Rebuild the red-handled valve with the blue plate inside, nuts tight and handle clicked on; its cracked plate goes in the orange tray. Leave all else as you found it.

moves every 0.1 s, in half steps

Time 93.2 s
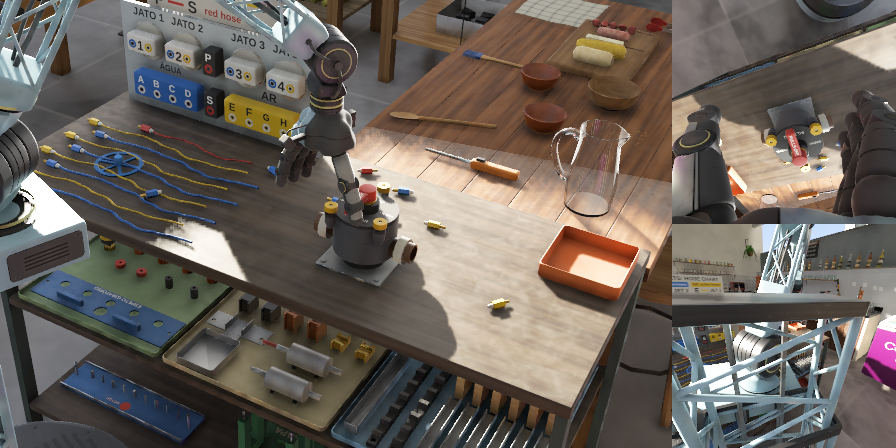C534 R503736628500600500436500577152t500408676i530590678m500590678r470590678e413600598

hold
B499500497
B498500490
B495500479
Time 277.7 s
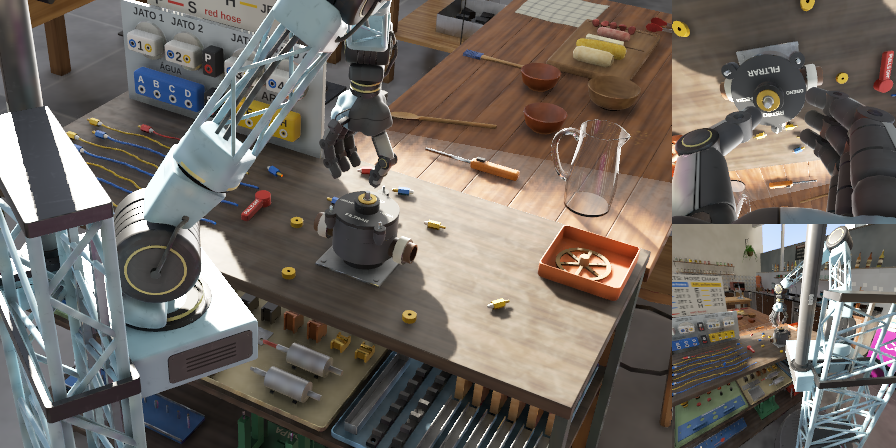C534 R518744667499600504429497570051t500461676i530532678m500535678r470534678e508609569

R427512557496572501500t500505500i500496500m500495500r500496500e462492573
R434534550499572501500t500505500m500496500e475502575
R440544547499572501500t500504499i500497499r500497499
R440548545499572501500t500501500i500499500m500500501r500499500
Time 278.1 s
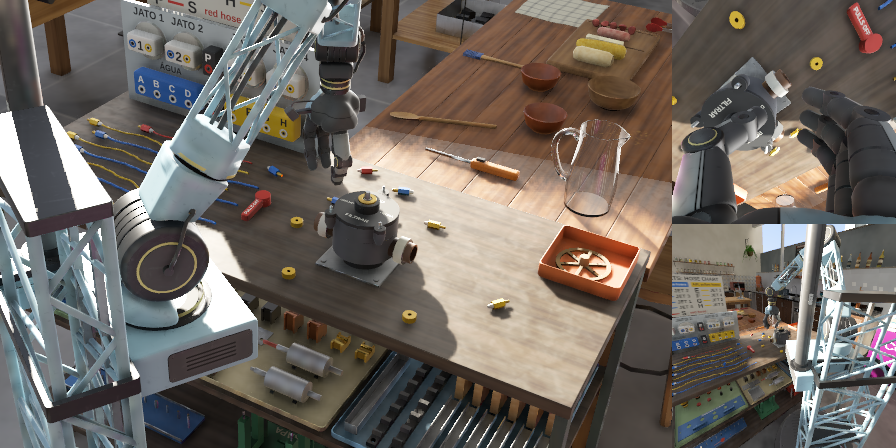C534 R505751677499600501472499596040t500467675i530530677m500530678r470530678e501608584

R444552543499572501500t500501500m500499500r500499500
R447560540500572500500t500508498i500496499m500496499r500496499
R449566539499570499500t500500501i500501500m500499499r500501500
R450572535499566499500t500500501r500501500
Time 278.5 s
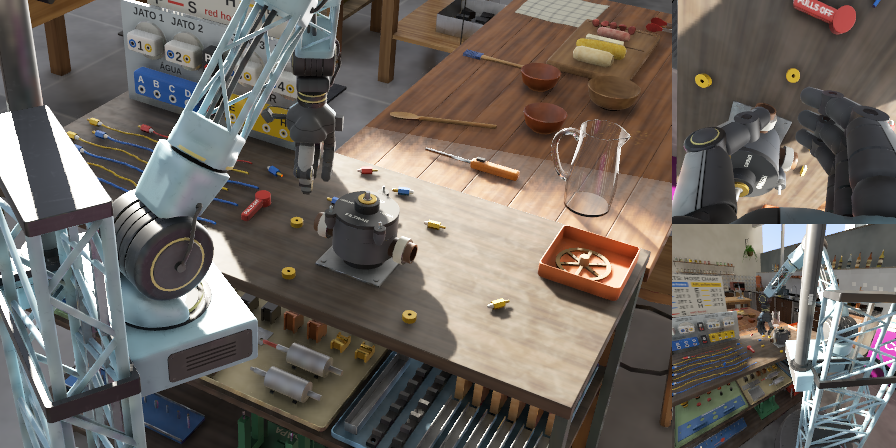C534 R494763685499600500522500598035t500470675i530528677m500529677r470529677e495612601

R459574529500558497500t500497501i500502501m500502501
R470570521501544499500
R484556513501524499500
R494538506
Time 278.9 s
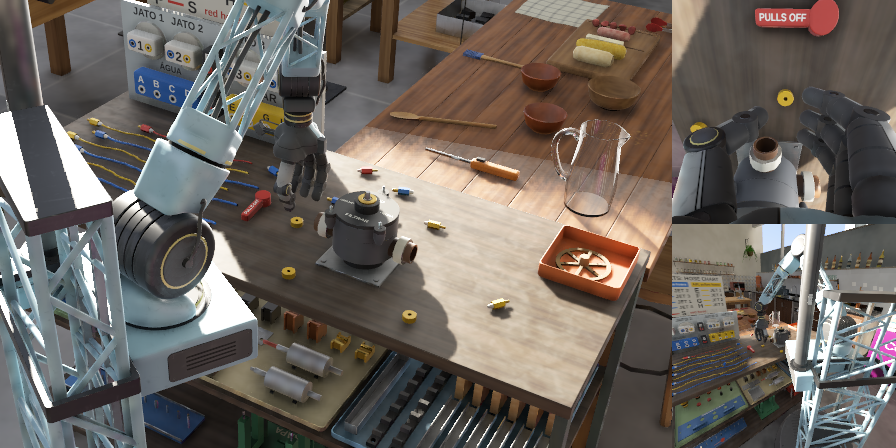C534 R489776689500600499547500588039t500468676i530530678m500530678r470530678e491618614

R497518500
R499506499
hold
hold
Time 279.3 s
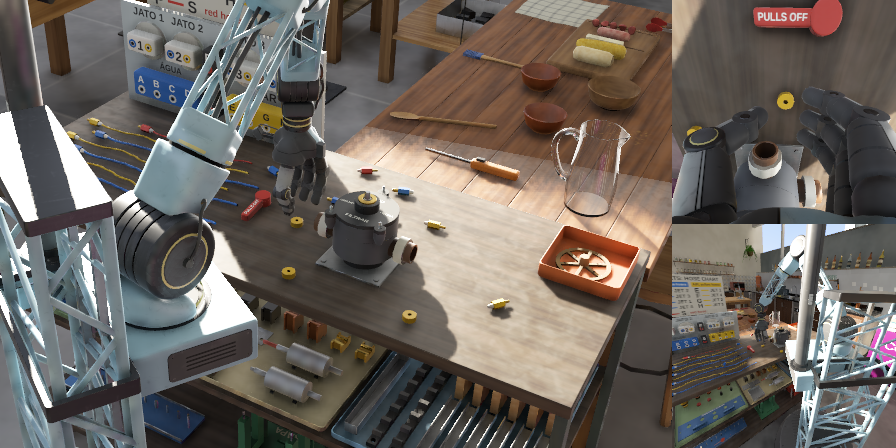C534 R488778689500600500547500588040t500468676i530530678m500530678r470530678e491619616

R501514501e511512506
R501530501e514520514
R500546500e514528526
R500550500t500502500i500498500m500497500r500499501e508528531
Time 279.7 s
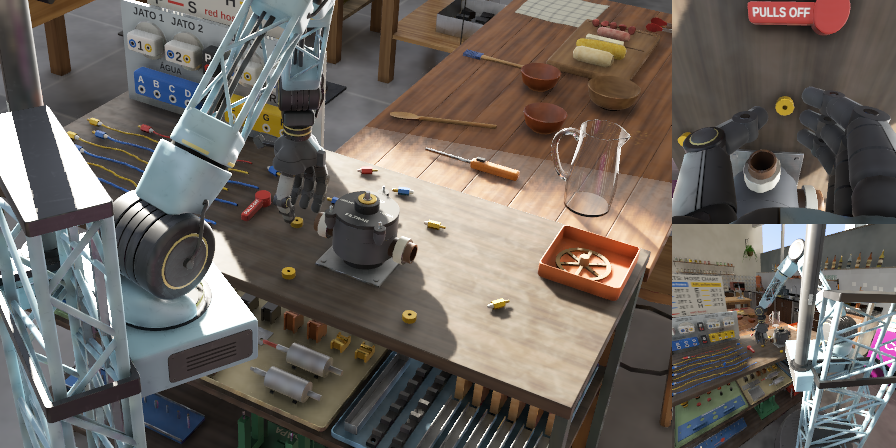C534 R488785689500600500547500589039t500468676i530530678m500530678r470530678e493622619

R500544500t500505500i500495500m500494500r500496501e504524527
R500532500t500509500i500492500m500491500r500492500e503518520
R499516499t500510500i500495500m500494500r500494500e500508508
Rt500505500i500495500m500494500r500494500e500502503
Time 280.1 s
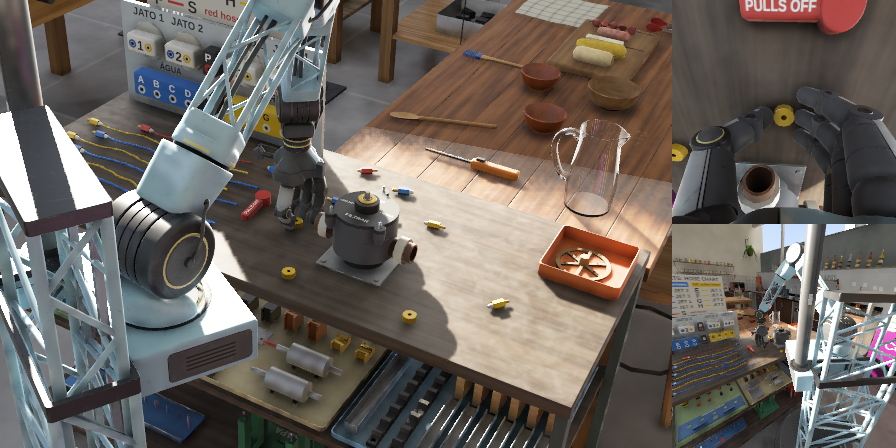C534 R488790689500600500546500589025t500475676i530523678m500523679r470524678e494626623

Rt500501500i500495500m500499500r500495500
Rt500506498i500497499m500495498r500497499
Rt500513495i500495498m500491497r500495498
Rt500519493i500493497m500488496r500493497
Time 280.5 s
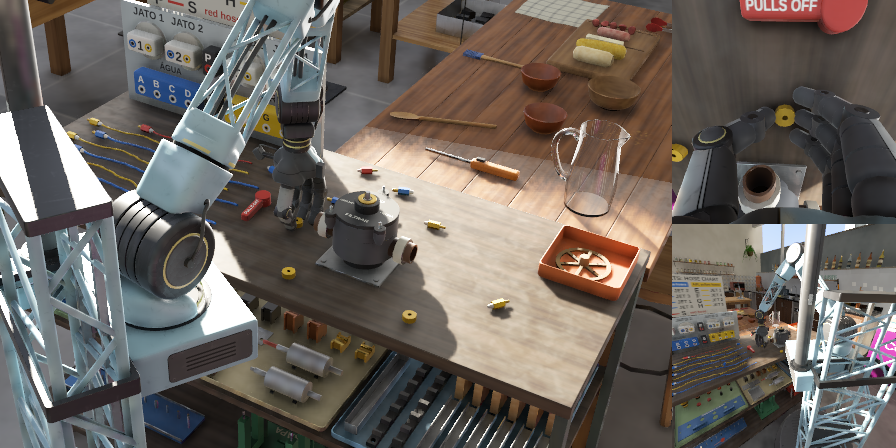C534 R488790689500600500546500589022t500478675i530518677m500524679r470518677e494626623

hold
Ri500494498m500483494r500494498
Rm500480494
R501492501m500479493
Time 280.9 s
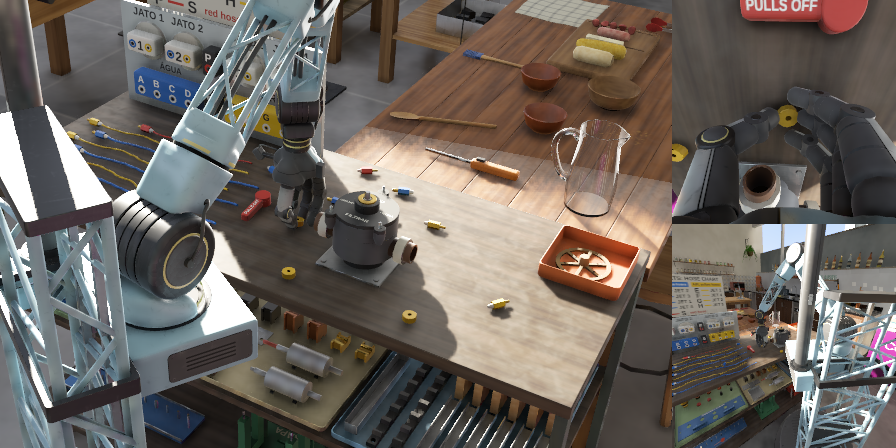C534 R488790689500600500546500589021t500482674i530512675m500527679r470512675e494626623

R501480501m500478493r500498500
R501460499500494500500
R503440497500486500500
R509426497500464500500
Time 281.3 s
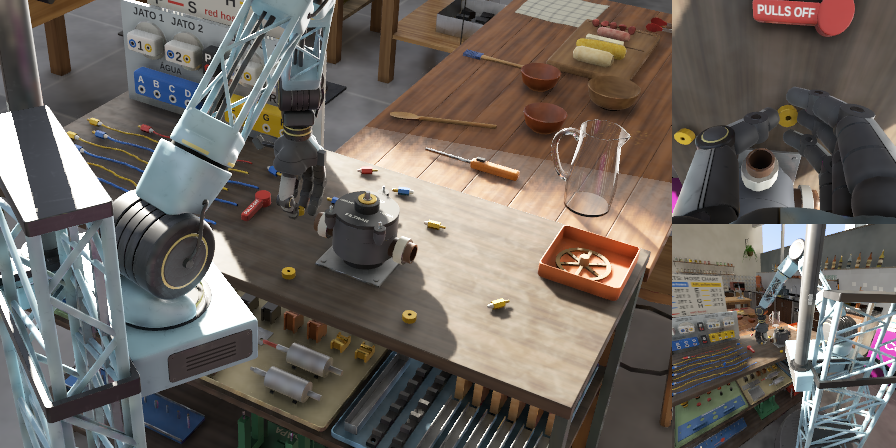C534 R489781689501600500540500592021t500482674i530511674m500526679r470511675e493622618

R517420495499436501500
R526422492499418501500
R533430490499412501500
R533440490499412501500
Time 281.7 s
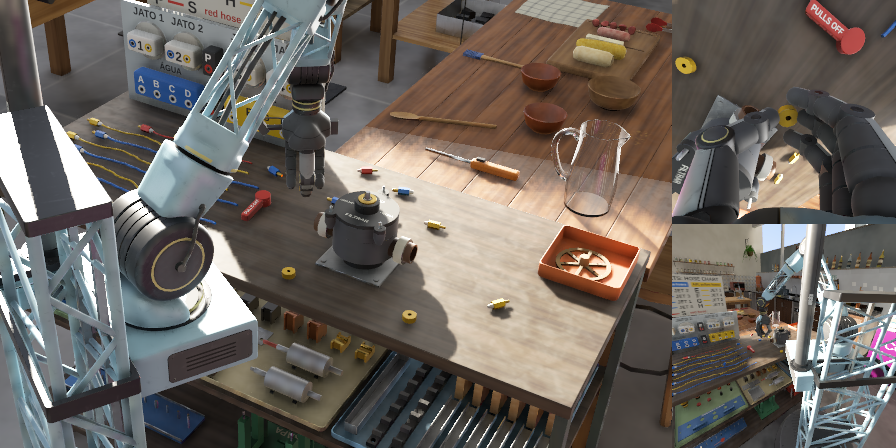C534 R494766687501600500485500599021t500482674i530511674m500526679r470510675e499617605

R537448489499414501500
R541454488499414501500e551506444
R544458485499414501500e554512444
R547464485499414501500e553516448
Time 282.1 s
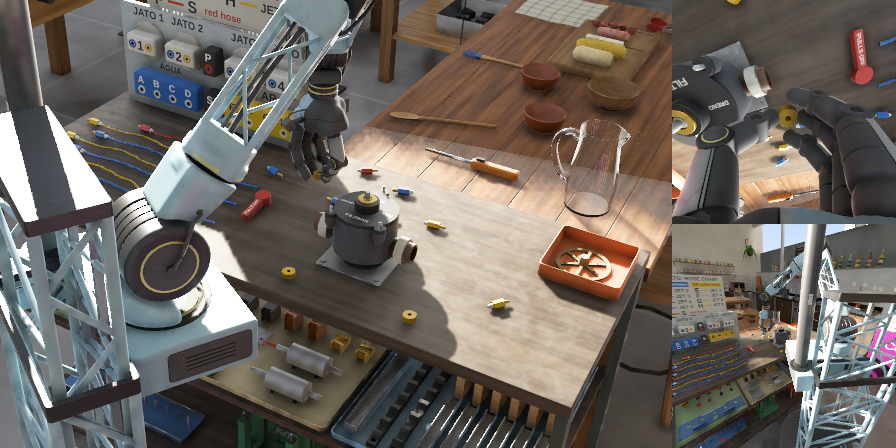C534 R502757685500600500431500573021t500482674i530511674m500526679r470510675e509618594

R548466486500414500500t500512496i500499500m500477492e549518450
R552468485500414500500
R555472482499414501500
R560476481499416501500
